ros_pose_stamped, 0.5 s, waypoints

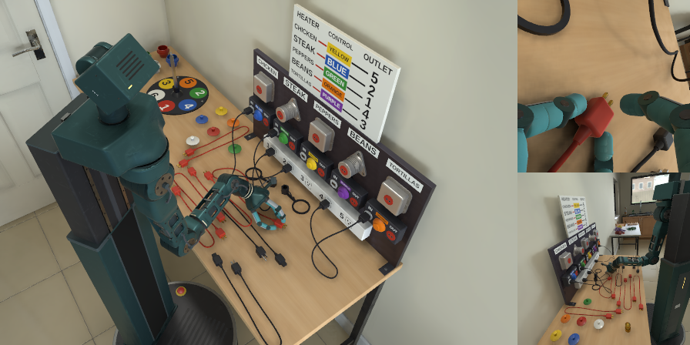R 319 339 23, 81 -14 -57, 12 -91 40, 36, tips 0 -27 152, 23 13 152, -23 13 152. Base. Camera 603 -570 1308, -25 63 -73, 92 38 1
pose: {position: {x: 0.3192, y: 0.3387, z: 0.0235}, orientation: {x: 0.874, y: 0.149, z: 0.435, w: 0.156}}
gripper: {position: 0.0365}
thumb: {thumb_x: 0.0000, thumb_y: -0.0268, thumb_z: 0.1520}
index: {index_x: 0.0225, index_y: 0.0130, index_z: 0.1519}
middle: {middle_x: -0.0232, middle_y: 0.0134, middle_z: 0.1520}
base: {forward: 0.0000, left: 0.0000, turn_left: 0.000}

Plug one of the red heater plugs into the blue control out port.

pose: {position: {x: 0.3183, y: 0.3383, z: 0.0208}, orientation: {x: 0.875, y: 0.150, z: 0.432, w: 0.159}}
gripper: {position: 0.0327}
thumb: {thumb_x: 0.0000, thumb_y: -0.0281, thumb_z: 0.1524}
index: {index_x: 0.0159, index_y: 0.0090, index_z: 0.1524}
middle: {middle_x: -0.0242, middle_y: 0.0138, middle_z: 0.1522}
